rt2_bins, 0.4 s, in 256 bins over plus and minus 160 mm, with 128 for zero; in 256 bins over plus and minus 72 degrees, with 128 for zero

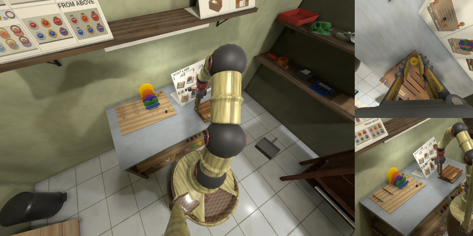R 505 -301 81, -1 0 -100, 81 -58 0, 24. Base. Camera 36 153 870, 47 -26 -85, -49 -87 0

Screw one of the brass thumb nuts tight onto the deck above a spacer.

0 128 128 128 128 128 58 213 128 128 128
